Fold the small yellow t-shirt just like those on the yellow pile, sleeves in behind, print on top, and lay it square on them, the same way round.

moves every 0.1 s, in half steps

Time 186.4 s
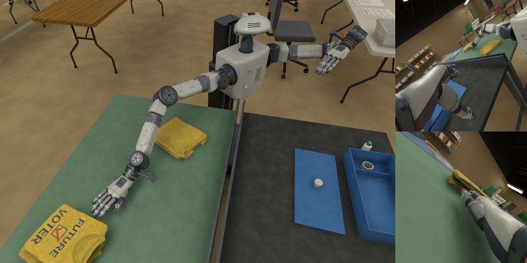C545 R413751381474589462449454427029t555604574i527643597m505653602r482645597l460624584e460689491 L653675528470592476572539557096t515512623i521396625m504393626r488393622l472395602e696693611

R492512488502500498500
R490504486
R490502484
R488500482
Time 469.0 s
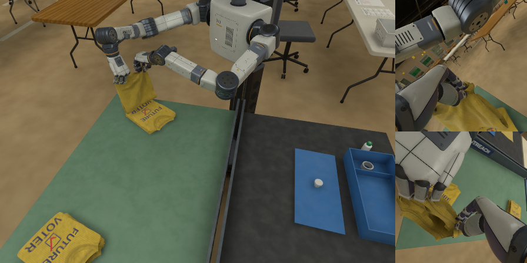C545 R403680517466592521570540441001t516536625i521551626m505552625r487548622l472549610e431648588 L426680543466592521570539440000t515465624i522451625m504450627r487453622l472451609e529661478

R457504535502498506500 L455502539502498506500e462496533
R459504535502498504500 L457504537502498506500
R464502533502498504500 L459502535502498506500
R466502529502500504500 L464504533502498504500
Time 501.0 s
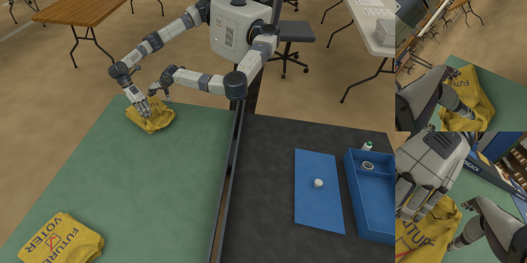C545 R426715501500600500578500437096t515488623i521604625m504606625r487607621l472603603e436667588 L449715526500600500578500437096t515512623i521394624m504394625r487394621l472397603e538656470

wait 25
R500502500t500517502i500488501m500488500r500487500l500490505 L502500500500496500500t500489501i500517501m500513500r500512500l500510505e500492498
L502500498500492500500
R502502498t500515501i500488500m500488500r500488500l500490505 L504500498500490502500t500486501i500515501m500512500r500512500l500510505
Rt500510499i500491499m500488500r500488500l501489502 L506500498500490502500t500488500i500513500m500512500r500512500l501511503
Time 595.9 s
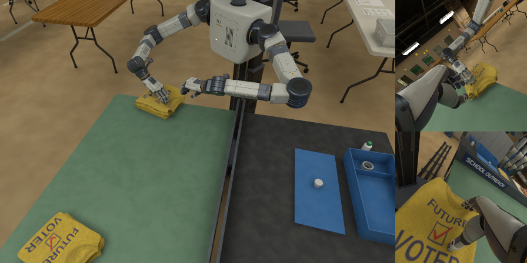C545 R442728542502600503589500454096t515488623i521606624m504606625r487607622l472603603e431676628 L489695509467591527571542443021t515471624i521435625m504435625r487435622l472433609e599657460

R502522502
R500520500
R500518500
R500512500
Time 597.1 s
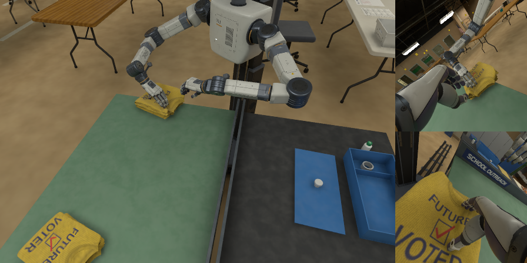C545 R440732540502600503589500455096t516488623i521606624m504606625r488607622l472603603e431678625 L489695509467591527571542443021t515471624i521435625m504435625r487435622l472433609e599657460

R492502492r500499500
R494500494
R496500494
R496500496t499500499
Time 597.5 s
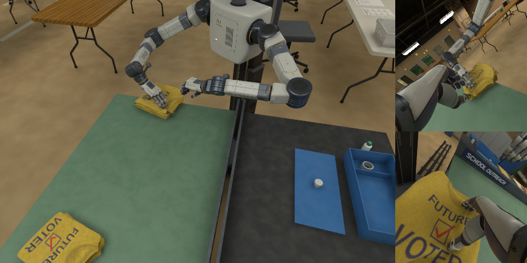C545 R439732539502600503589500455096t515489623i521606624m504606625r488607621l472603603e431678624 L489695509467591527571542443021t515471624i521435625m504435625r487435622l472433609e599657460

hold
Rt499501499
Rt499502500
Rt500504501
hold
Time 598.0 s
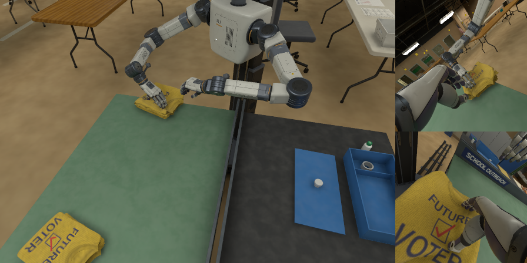C545 R439732538502600503589500455096t515490622i521606624m504606625r488607621l472603603e431678623 L489695509467591527571542443021t515471624i521435625m504435625r487435622l472433609e599657460

Rt500503501
hold
Rr499500501
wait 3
R498496498t499500500
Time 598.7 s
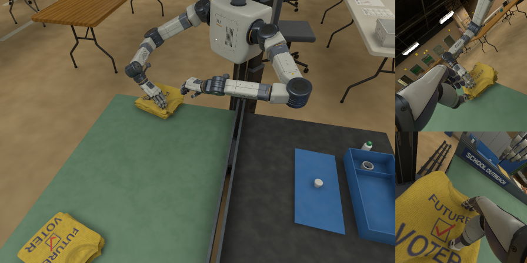C545 R439732538502600503589500455096t516492623i521606624m504606625r487607622l472603603e431678623 L489695509467591527571542443021t515471624i521435625m504435625r487435622l472433609e599657460

R498492498r500500499
R500488500
R500486500t500498500
R500484500t500496500
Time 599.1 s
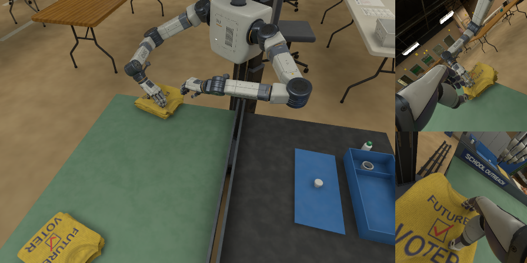C545 R439730538502600503589500455096t515491623i521606624m504606625r487607621l472603603e431677623 L489695509467591527571542443021t515471624i521435625m504435625r487435622l472433609e599657460

R500484500t500496500
R500482500
R500480500
R500478500
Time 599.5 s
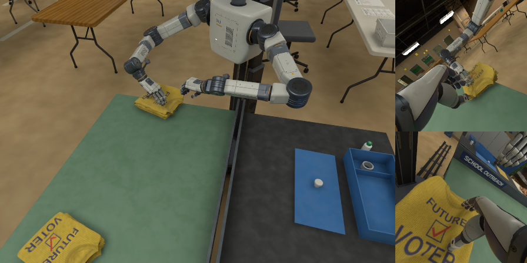C545 R439726538502600503589500455096t515488623i521606624m504606625r487607621l472603603e430676624 L489695509467591527571542443021t515471624i521435625m504435625r487435622l472433609e599657460

R500476502
R504472510500498500500e492482510
R510468518498494502500
R518466530496492502500
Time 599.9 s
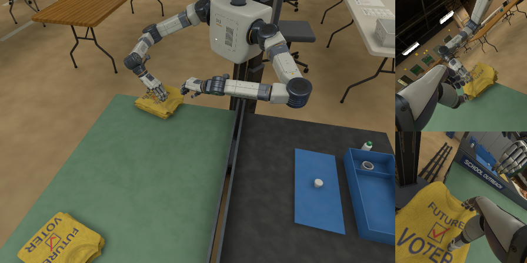C545 R440720541501600502590500457096t515488623i521606624m504606625r487607621l472603603e429673626 L489695509467591527571543443021t515471624i521435625m504435625r487435622l472433609e599657460

R525466542496492502500
R529478550498490500500
R529490552498488500500
R531498554500486500500
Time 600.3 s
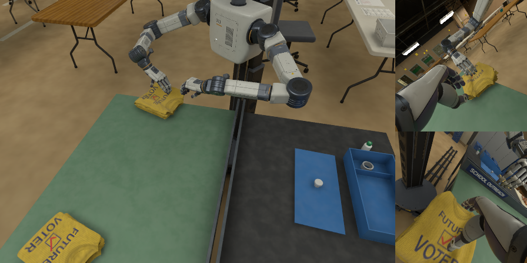C545 R446716551499600500593500464096t515488623i521606624m504606625r487607621l472603603e429671635 L489695509467591527571543443021t515471624i521435625m504435625r487435622l472433609e599657460

R533500560500484500500
R537502565500484498500
R539502569500484498500
R537502567500484500500
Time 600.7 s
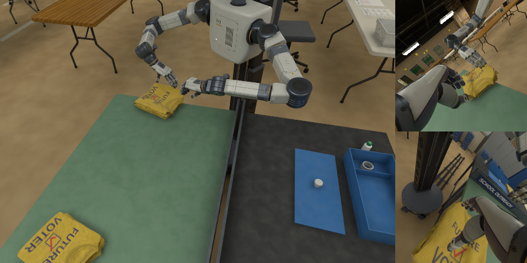C545 R453716564500600499597500475096t515488623i521606624m504606625r487607621l472603603e431669646 L489695509467590527571543443021t515471624i521435625m504435625r487435622l472433609e599657460

R535504563502484500500
R533504558502484500500
R529504552502484498500e507482536
R525510542500488498500
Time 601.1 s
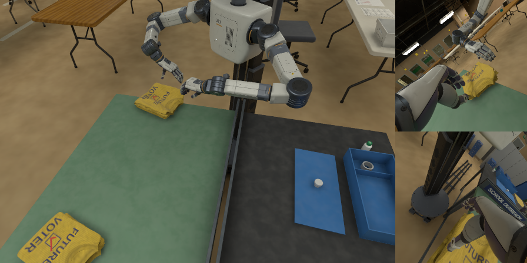C545 R459717576500600500599500485096t515488623i521606624m504606625r487607621l472603603e432667655 L489695509467590527571543443021t515471624i521435625m504435625r487435622l472433609e599657460

R519516534500492500500
R516530530
R514540526
R512548520
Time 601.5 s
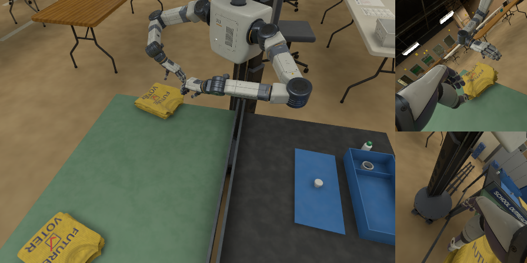C545 R462722581499600500599501488096t515488623i521606624m504606625r487607621l472603603e434666660 L489695509467591527571543443021t515471624i521435625m504435625r487435622l472433609e599657460

R508548514
R504544508
R502538504
R500532502
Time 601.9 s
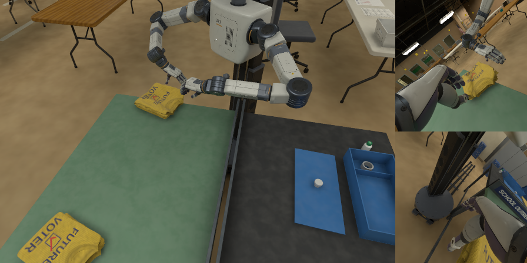C545 R464731583500600500599500488096t515488623i521606624m504606625r487607621l472603603e436668661 L489695509467591527571542443021t515471624i521435625m504435625r487435622l472433609e599657460

R500528500
R500524498
R500522500
R500520500
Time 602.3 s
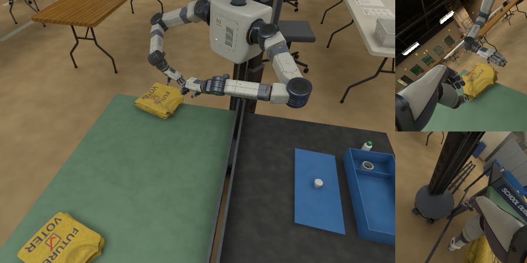C545 R463737583500600500599500488096t515488623i521606624m504606625r487607621l472603603e437670661 L489695509467591527571542443021t515471624i521435625m504435625r487435622l472433609e599657460

R500518500
R500516500
R500514500
R500510500
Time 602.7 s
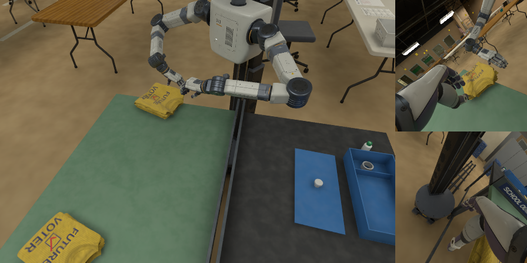C545 R464740583500600500599500488096t515488623i521606624m504606625r487607621l472603603e437672660 L489695509467591527571542443021t515471624i521435625m504435625r487435622l472433609e599657460

hold
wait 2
R498500498
R498500496
R498500494
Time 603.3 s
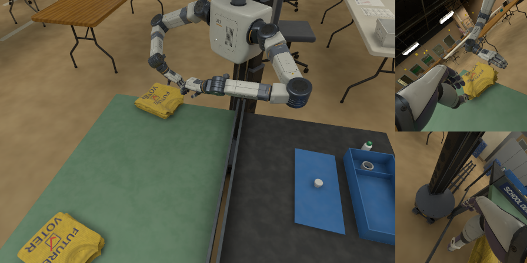C545 R463741583500600500599500488096t515488623i521606624m504606625r487607621l472603603e437672660 L489695509467591527571542443021t515471624i521435625m504435625r487435622l472433609e599657460

R498500494
R496500492
R494500490
R494500488
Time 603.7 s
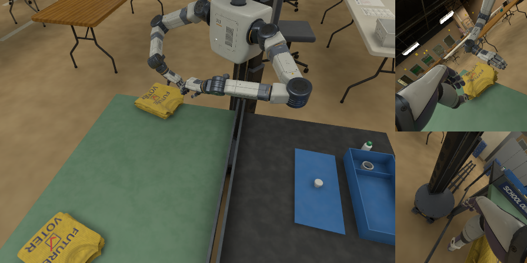C545 R463741581500600500599500488096t515488623i521606624m504606625r487607621l472603603e437673658 L489695509467591527571542443021t515471624i521435625m504435625r487435622l472433609e599657460

R494500488
R494500488
R494502486
R494502486
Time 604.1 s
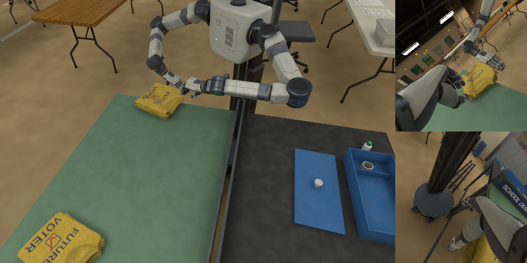C545 R461741578500600500599500488096t515488623i521606624m504606625r487607621l472603603e436674656 L489695509467591527571542443021t515471624i521435625m504435625r487435622l472433609e599657460

R492500488
R494500490
R496500490
R496502492
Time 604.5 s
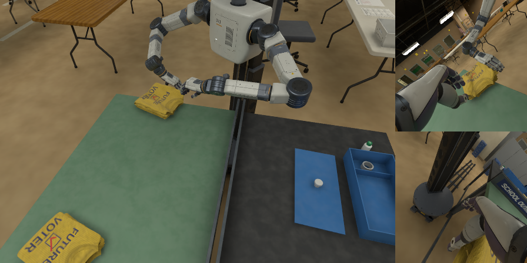C545 R460741576500600500599500488096t515488623i521606624m504606625r487607621l472603603e436675654 L489695509467591527571542443021t515471624i521435625m504435625r487435622l472433609e599657460

R496500492
R496500494
R498500496
hold
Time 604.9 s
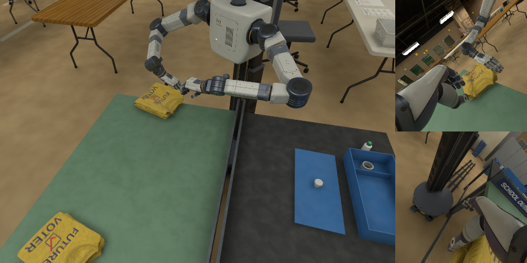C545 R459741575500600500599500488096t515488623i521606624m504606625r487607621l472603603e436676653 L489695509467591527571542443021t515471624i521435625m504435625r487435622l472433609e599657460

hold
R502498504
R506496512
R510494522
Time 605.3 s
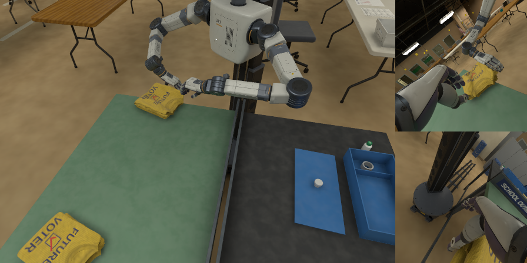C545 R460741576500600500599500488096t515488623i521606624m504606625r487607621l472603603e436675654 L489695509467591527571543443021t515471624i521435625m504435625r487435622l472433609e599657460

R514492528
R519490534
R521490538
R519490536
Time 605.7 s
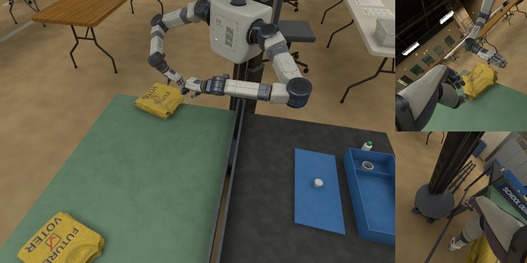C545 R464739583499600500599501488096t515488623i521606624m504606625r487607621l472603603e437672660 L489695509467591527571543443021t515471624i521435625m504435625r487435622l472433609e599657460

R516490532
R512492524
R508494516
R504498508
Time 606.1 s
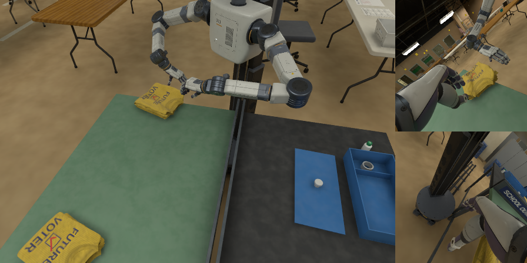C545 R466737588499600500599501488096t515488623i521606624m504606625r487607621l472603603e438669665 L489695509467591527571543443021t515471624i521435625m504435625r487435622l472433609e599657460

R502500504
hold
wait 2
R500496500e496490498 L500496500
R500484500e496478498 L500484500e498478498
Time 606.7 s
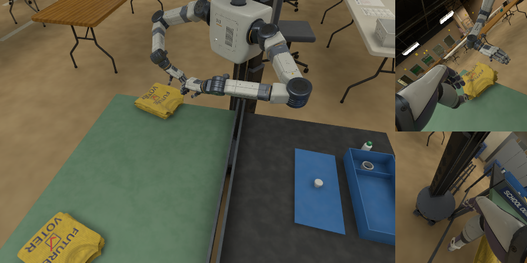C545 R466737588500600500599500488096t515488623i521606624m504606625r487607621l472603603e438668665 L489695509467591527571542443021t515471624i521435625m504435625r487435622l472433609e599657460

R500466500e498464500 L500466500e498462498
R500452500e500456502 L500452500e500454498
R500446500e500452502 L500446500e500452500
R500448500e500452500 L500448500e500452500
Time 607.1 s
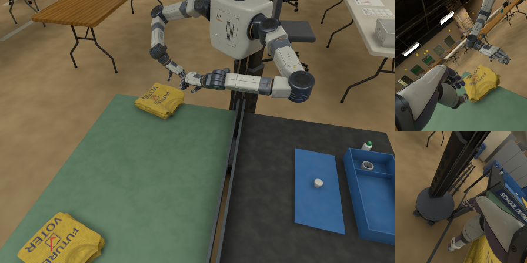C545 R466728588499600500599500488096t515488623i521606624m504606625r487607621l472603603e438659665 L489686509467591527571543443021t515471624i521435625m504435625r487435622l472433609e599648459

R500452500e500452500 L500452500e500452500
R500460500e500456498 L500460500e500456500
R500474500e500466498 L500474500e500466500
hold
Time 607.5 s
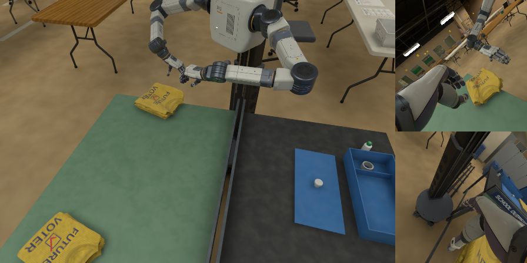C545 R466720588500600500599500488096t515488623i521606624m504606625r487607621l472603603e438650665 L489678509467591527571542443021t515471624i521435625m504435625r487435622l472433609e599639459

hold
hold
hold
R500498500
hold
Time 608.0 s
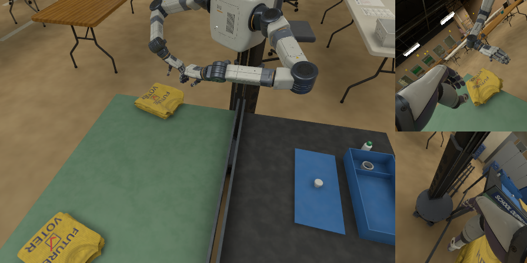C545 R466720588500600500599500488096t515488623i521606624m504606625r487607621l472603603e438650665 L489678509467591527571542443021t515471624i521435625m504435625r487435622l472433609e598639459

hold
Ri501500500r500484502l500497502
Ri502500500m501500500r501453492l502470506
Rm502500500r502436463l506443491
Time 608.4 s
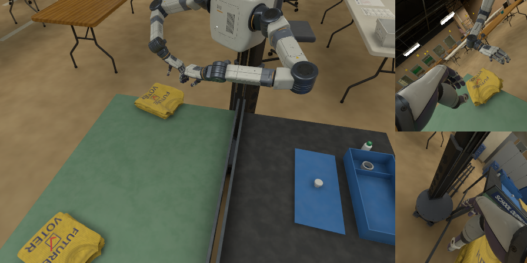C545 R466720588500600500599500488096t515488623i523606624m505606625r488574619l473585609e438650665 L489678509467591527571542443021t515471624i521435625m504435625r487435622l472433609e598639459

Rr503452447l507441462
Rr501480459l504466454
Rl501492469
Rr500500496l500502487
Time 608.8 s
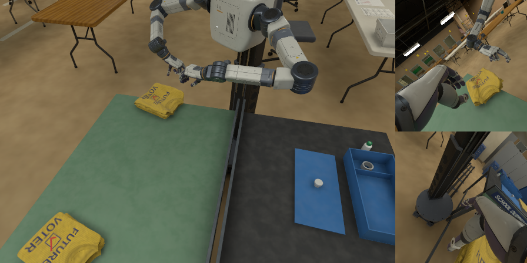C545 R466720588500600500599500488096t515488623i523606624m506606625r489539571l478538564e438650665 L489678509467591527571542443021t515471624i521435625m504435625r487435622l472433609e599639459

Rt500503501i501496501m500496500r501501495l500501495
R498506504502500502500t500510501i501490501m500494500
R494512508502498506500t500506501i500491501m500494500
R494518510504498508500t500506500m500494500r500500499
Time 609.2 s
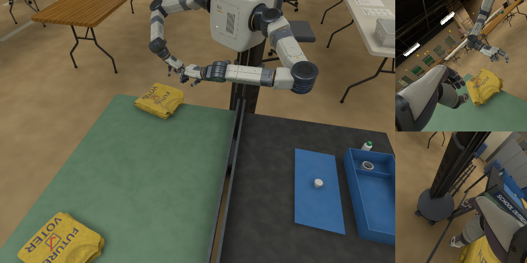C545 R465721589497600501599503489087t515496624i524596625m506600625r490540567l478539560e438650665 L489678509467591527571542443021t515471624i521435625m504435625r487435622l472433609e599639459

R492520512504498508500t500502501i500498501m500497501
R492520512504498510500t500509501i500495501m500495500r500500498l501501498
R492520512504498510500t500501500i500500501m500498500r500500499l501500500
R492520512504496512500i500501500
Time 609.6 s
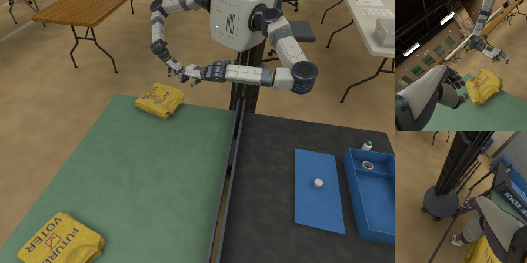C545 R464725592490599504599510490079t515501625i524594626m506595625r490540565l479539559e438651665 L489677509467591527571542443021t515471624i521435625m504435625r487435622l472433609e599639459

R490522514504496512500r500500501l500500501
R488524516504496514500
R486526518506496514500
R486526520506496516500
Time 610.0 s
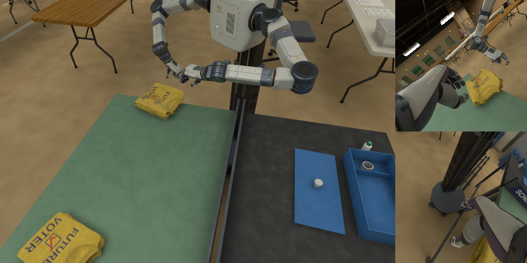C545 R461730595482598507598518493082t515498625i524596626m506595625r490540566l479539560e438652665 L489677509467591527571542443021t515471624i521435625m504435625r487435622l472433609e598639459

R486526520506496516500
R484528520506496518500
R482530520506494518500
R480530522506492520500
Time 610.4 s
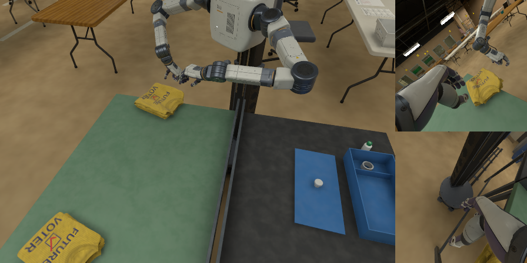C545 R457736600469594510595532498082t515498625i524596626m506595625r490540566l479539560e439653665 L489677509467591527571542443021t515471624i521435625m504435625r487435622l472433609e599639459

R480530524506492522500
R478530524504492524500
R478530524504490524500
R476528522504490526500
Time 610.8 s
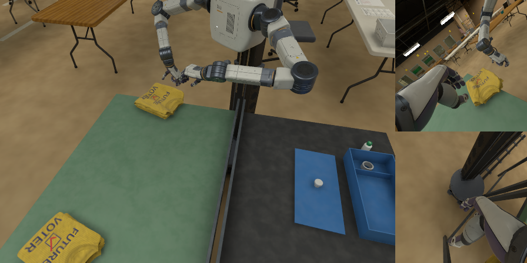C545 R451742605453587511588547505082t515498625i524596626m506595625r490540566l479539560e440654666 L489677509467591527571542443021t515471624i521435625m504435625r487435622l472433609e598639459

R474528522504488528500
R472528520504488528500
R472526518504486528500
R474522514502486530500
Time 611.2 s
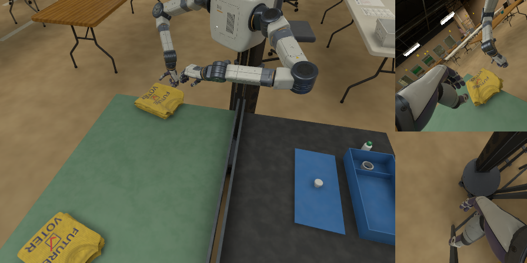C545 R445747608435576508576563514082t515498625i524596626m506595625r490540566l479539560e441656666 L489677509467591527571542443021t515471624i521435625m504435625r487435622l472433609e599639459

R474520514500484530500
R474516510498482530500
R476514506498482530500
R480512502496482530500
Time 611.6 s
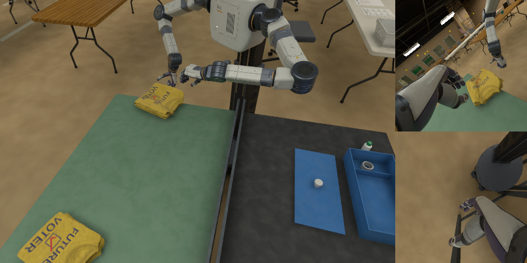C545 R439750610420560499558578522082t515498625i524596626m506595625r490540566l479539560e443659666 L489677509467591527571542443021t515471624i521435625m504435625r487435622l472433609e599639459

R480508498494480530500
R484504492492478528500
R486502488492478528500
R490500486492478528500
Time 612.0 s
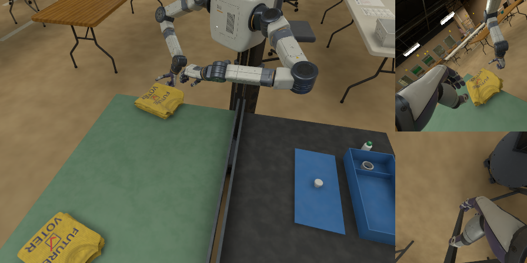C545 R436750607411542484538589525082t515498625i524596626m506595625r490540566l479539560e445661667 L489677509467591527571542443021t515471624i521435625m504435625r487435622l472433609e599639459

R494498484490478526500
R500496478488476524500
R504496476488476522500
R508492474488476522500
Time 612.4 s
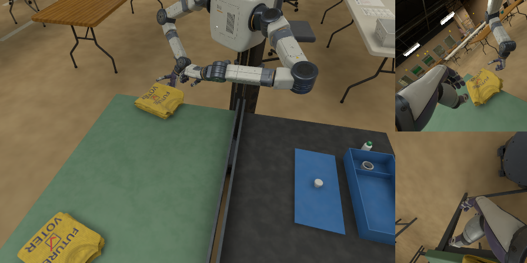C545 R435749602409525466518596522082t515498625i524596626m506595625r490540566l479539560e447664667 L489677509467591527571542443021t515471624i521435625m504435625r487435622l472433609e599639459

R510490476486476520500
R516490474486476518500
R518490474486476516500
R522488474486478514500
